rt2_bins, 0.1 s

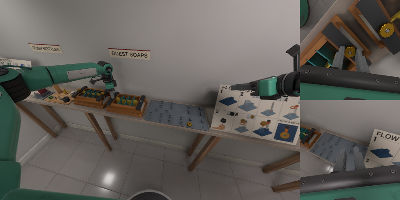R 515 -325 1123, 75 35 -57, 42 -91 0, 18. L 693 326 902, 0 3 -100, 88 48 2, 26. Base. Camera 139 6 1351, 76 6 -65, 8 -100 0

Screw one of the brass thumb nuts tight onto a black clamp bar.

0 128 128 128 128 128 128 214 128 128 128 128 128 110 200 128 128 128
